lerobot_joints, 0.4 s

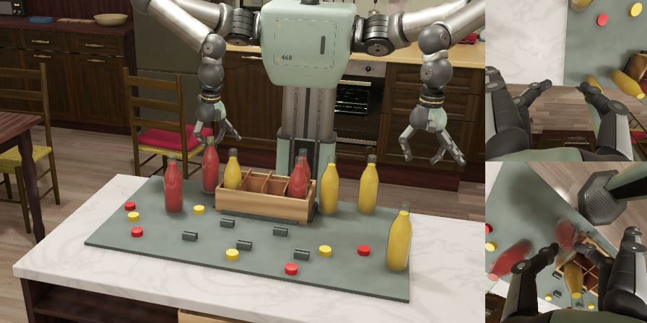R joints 122 47 -131 134 -68 10 36, 365 -253 193, -11 -6 -99, -69 72 3, 19, tips 0 -18 144, 23 91 138, 0 19 146, -23 92 138. L joints 135 58 -138 109 -75 18 -137, 482 381 265, 0 -1 -100, -3 -100 1, 45, tips 0 32 145, 23 -100 131, 0 -31 147, -23 -100 131. Torso joints 853. Base. Camera 1870 228 824, -89 -22 -41, -25 97 1
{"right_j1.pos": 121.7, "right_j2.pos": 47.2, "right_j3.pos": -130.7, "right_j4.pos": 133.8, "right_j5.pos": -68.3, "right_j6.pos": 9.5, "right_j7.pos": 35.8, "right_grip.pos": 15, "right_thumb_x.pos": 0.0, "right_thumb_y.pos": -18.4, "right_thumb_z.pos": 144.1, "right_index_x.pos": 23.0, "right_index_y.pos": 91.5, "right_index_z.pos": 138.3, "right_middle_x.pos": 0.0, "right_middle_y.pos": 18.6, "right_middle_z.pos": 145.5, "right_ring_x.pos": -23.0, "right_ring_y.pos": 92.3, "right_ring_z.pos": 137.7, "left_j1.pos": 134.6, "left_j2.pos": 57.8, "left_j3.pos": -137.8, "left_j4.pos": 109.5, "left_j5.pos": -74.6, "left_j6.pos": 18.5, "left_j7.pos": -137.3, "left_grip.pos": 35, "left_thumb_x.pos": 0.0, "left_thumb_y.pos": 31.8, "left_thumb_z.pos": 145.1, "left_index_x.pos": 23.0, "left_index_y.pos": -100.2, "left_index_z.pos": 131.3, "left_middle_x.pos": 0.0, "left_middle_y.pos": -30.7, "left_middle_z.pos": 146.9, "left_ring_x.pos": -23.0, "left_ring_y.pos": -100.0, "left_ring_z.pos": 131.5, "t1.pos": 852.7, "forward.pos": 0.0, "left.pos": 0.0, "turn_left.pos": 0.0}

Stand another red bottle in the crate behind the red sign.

{"right_j1.pos": 131.1, "right_j2.pos": 45.8, "right_j3.pos": -125.4, "right_j4.pos": 132.8, "right_j5.pos": -72.9, "right_j6.pos": 22.4, "right_j7.pos": 33.2, "right_grip.pos": 3, "right_thumb_x.pos": 0.0, "right_thumb_y.pos": 11.7, "right_thumb_z.pos": 127.8, "right_index_x.pos": 23.0, "right_index_y.pos": 89.1, "right_index_z.pos": 140.3, "right_middle_x.pos": 0.0, "right_middle_y.pos": -23.6, "right_middle_z.pos": 119.5, "right_ring_x.pos": -23.0, "right_ring_y.pos": 84.2, "right_ring_z.pos": 142.6, "left_j1.pos": 134.5, "left_j2.pos": 57.8, "left_j3.pos": -137.8, "left_j4.pos": 109.4, "left_j5.pos": -74.6, "left_j6.pos": 18.5, "left_j7.pos": -137.3, "left_grip.pos": 35, "left_thumb_x.pos": 0.0, "left_thumb_y.pos": 31.7, "left_thumb_z.pos": 145.2, "left_index_x.pos": 23.0, "left_index_y.pos": -103.4, "left_index_z.pos": 128.2, "left_middle_x.pos": 0.0, "left_middle_y.pos": -31.2, "left_middle_z.pos": 146.9, "left_ring_x.pos": -23.0, "left_ring_y.pos": -103.9, "left_ring_z.pos": 127.6, "t1.pos": 852.9, "forward.pos": 0.1, "left.pos": -0.1, "turn_left.pos": 0.0}
